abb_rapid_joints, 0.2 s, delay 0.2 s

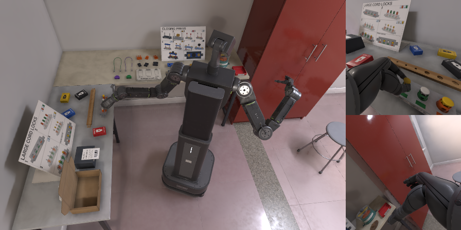R joints -29 34 72 128 91 -64 55, 346 -460 326, 66 68 -32, 72 -70 1, 81, tips 13 -10 103, 18 89 104, 3 90 105, -11 90 102, -24 88 86. L joints 15 19 120 99 -17 -55 48, -86 719 51, 22 62 -75, 95 -31 2, 4, tips 12 -26 105, 13 -48 106, 6 -37 56, -8 -35 50, -18 -34 45. Torso joints 755. Base. Camera -1031 -50 1309, 63 15 -77, 30 -95 6
T_ROB_R: MoveAbsJ [-29.4,34.2,71.6,127.7,90.5,-63.9,54.5], vmax, fine, tool0;
T_ROB_R: g_MoveTo 80.6;
T_ROB_R: Set_thumb [12.5,-10.4,103.3];
T_ROB_R: Set_index [17.8,89.0,104.3];
T_ROB_R: Set_middle [3.3,89.6,105.3];
T_ROB_R: Set_ring [-10.6,89.9,102.2];
T_ROB_R: Set_little [-23.6,87.8,85.8];
T_ROB_L: MoveAbsJ [15.4,19.5,119.7,98.8,-16.8,-54.7,47.6], vmax, fine, tool0;
T_ROB_L: g_MoveTo 3.9;
T_ROB_L: Set_thumb [11.7,-26.0,104.6];
T_ROB_L: Set_index [13.2,-48.3,106.4];
T_ROB_L: Set_middle [5.7,-36.8,55.8];
T_ROB_L: Set_ring [-8.4,-34.6,49.6];
T_ROB_L: Set_little [-18.1,-34.0,45.0];
Set_torso [754.6];
Set_base [0.0,0.0,0.0];

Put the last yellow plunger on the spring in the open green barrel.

T_ROB_L: MoveAbsJ [15.4,19.4,119.7,98.7,-16.8,-54.5,47.6], vmax, fine, tool0;
T_ROB_L: g_MoveTo 4.4;
T_ROB_L: Set_thumb [11.7,-24.9,104.6];
T_ROB_L: Set_index [13.2,-49.4,106.4];
T_ROB_L: Set_middle [5.7,-36.7,56.4];
T_ROB_L: Set_ring [-8.5,-34.8,49.5];
T_ROB_L: Set_little [-17.7,-34.0,45.0];
